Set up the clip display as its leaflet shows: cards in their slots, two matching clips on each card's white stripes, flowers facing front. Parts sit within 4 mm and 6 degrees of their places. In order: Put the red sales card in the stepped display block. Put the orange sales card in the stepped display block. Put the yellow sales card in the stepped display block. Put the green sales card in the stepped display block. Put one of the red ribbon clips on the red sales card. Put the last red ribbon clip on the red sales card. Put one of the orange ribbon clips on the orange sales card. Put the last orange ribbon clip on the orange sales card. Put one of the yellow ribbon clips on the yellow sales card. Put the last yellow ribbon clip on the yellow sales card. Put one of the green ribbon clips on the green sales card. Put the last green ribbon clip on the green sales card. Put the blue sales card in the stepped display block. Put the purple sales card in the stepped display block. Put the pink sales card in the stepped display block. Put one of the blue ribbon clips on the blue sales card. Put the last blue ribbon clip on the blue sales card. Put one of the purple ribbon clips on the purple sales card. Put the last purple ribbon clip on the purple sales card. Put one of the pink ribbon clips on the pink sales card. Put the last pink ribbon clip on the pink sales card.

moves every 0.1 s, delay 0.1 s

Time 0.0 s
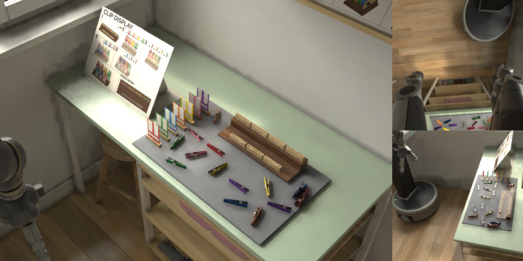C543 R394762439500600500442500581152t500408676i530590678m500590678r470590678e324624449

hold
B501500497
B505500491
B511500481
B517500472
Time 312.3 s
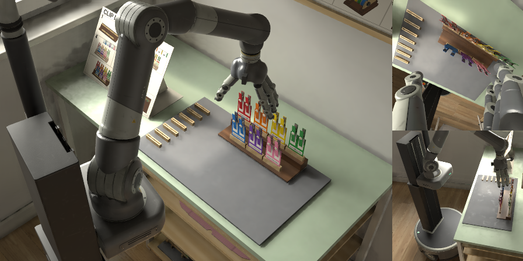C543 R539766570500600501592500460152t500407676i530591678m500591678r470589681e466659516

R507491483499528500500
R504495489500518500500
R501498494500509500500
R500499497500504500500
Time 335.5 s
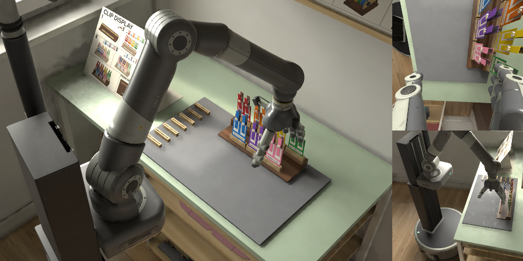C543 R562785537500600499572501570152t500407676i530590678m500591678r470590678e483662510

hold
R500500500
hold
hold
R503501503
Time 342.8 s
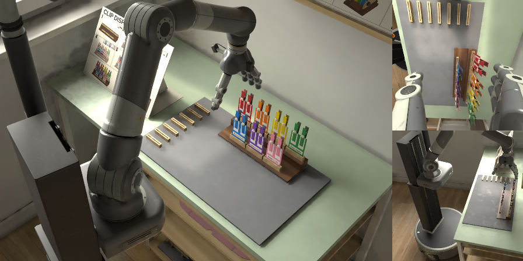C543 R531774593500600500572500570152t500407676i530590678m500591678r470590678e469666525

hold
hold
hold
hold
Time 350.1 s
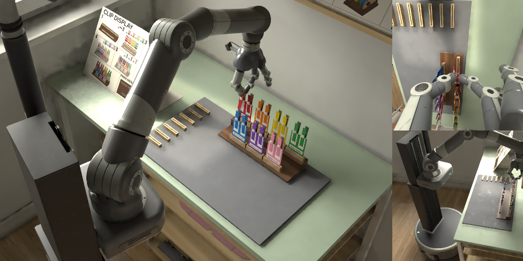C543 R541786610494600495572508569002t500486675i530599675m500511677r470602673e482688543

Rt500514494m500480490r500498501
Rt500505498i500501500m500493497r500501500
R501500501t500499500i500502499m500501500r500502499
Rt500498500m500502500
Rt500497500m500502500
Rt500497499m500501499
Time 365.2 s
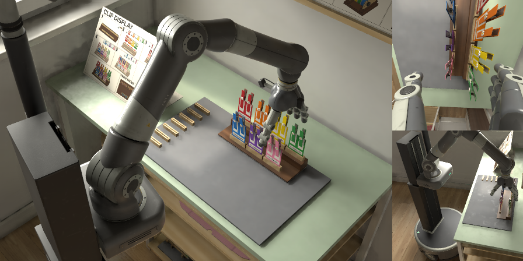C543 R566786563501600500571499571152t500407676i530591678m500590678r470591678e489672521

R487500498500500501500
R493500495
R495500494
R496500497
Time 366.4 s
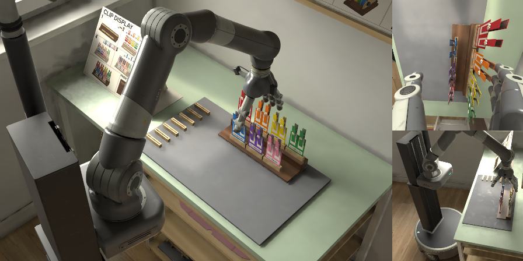C543 R548786577500600500571500571152t500407676i530591678m500590678r470591678e480669525

R494500495
R495501496
R499500511
R500499528
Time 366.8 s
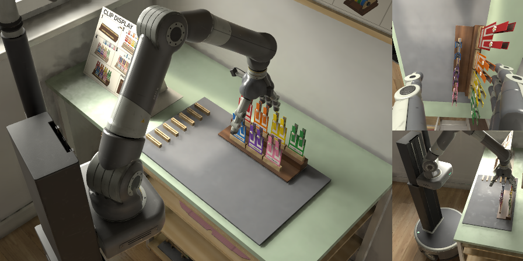C543 R546786576500600500571500571152t500407676i530591678m500590678r470591678e477668524

R487500538
R472501536
R470500522
R478499508
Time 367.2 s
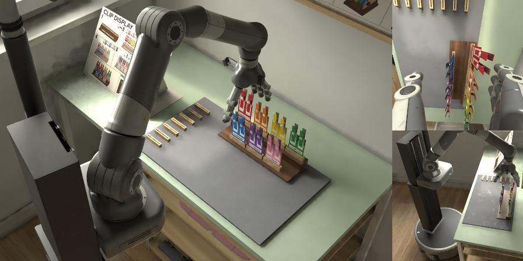C543 R538786591500600500571500571152t500407676i530591678m500590678r470591678e476671530

R487499498
R492500494
R494500495
R496499495
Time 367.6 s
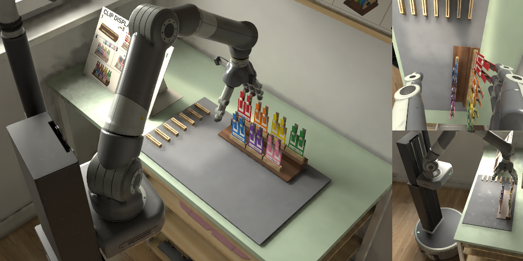C543 R533786590500600500571500571152t500407676i530591678m500590678r470591678e472669529

R499494498
R501490501
R502492502
hold
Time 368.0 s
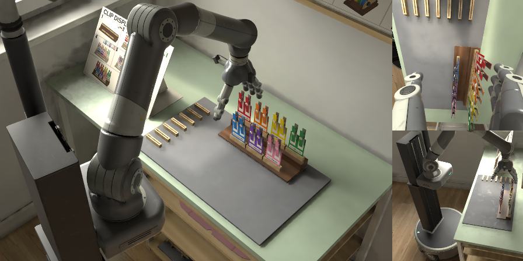C543 R532783590500600500571500571152t500407676i530591678m500590678r470591678e471668528

hold
hold
R500492499500501500500
R501484497500505500500
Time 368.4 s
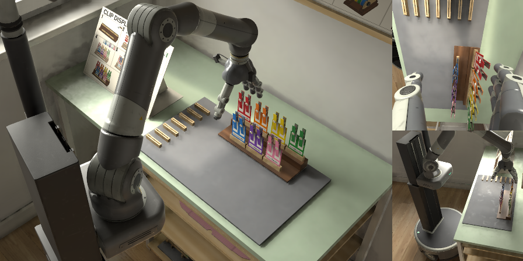C543 R532782590500600500571500571152t500407676i530591678m500590678r470591678e471668528

R503481491500515500500
R505482484500526500500
R507485480500533500500
R507487477500537500500
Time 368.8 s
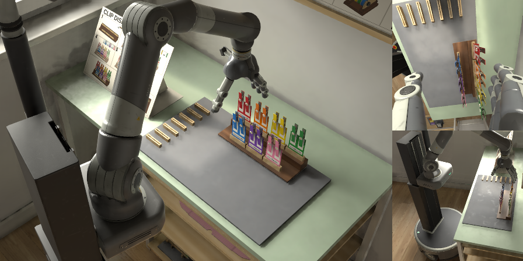C543 R534774585500600500588499548152t500407676i530591678m500590678r470591678e468665524

R507488477500538500500
R508488477500538500500
R508489477500538500500e491496496
R508489477500538500500
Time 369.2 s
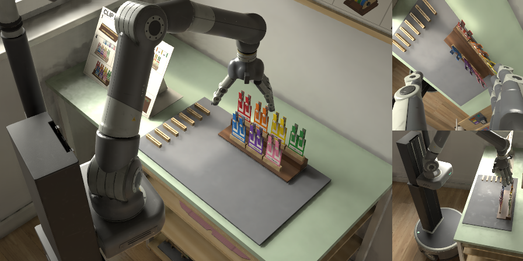C543 R538769575501600501600499490152t500407676i530591678m500590678r470591678e465661520

R507489477499538501500
R508488478499537501500
R506491483500528500500
R503495489500519500500
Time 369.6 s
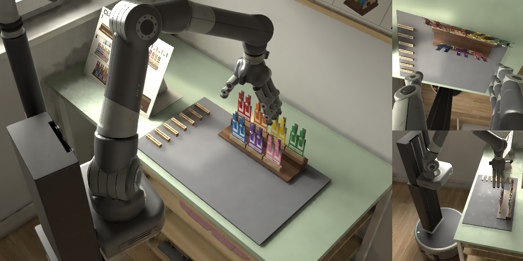C543 R541764565500600500579500438152t500407676i530591678m500590678r470591678e462660518

R502497494499510500500
R501499498499504500500
R500500499
hold
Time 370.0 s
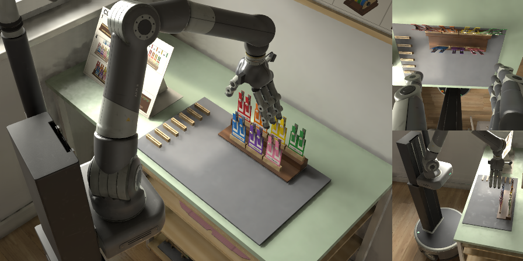C543 R541763563500600500569500428152t500407676i530591678m500590678r470591678e461659517

hold
hold
hold
hold
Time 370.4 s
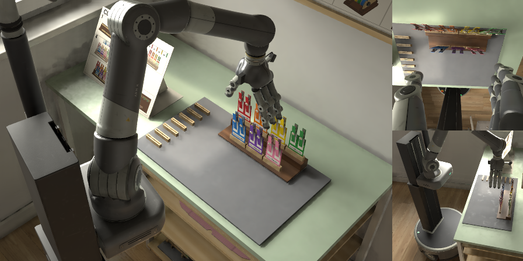C543 R541763563500600500569500428152t500407676i530591678m500590678r470591678e461659517

hold
hold
hold
hold
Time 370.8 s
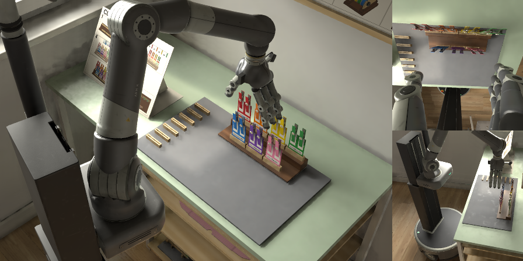C543 R541763563500600500569500428152t500407676i530591678m500590678r470591678e461659517

done
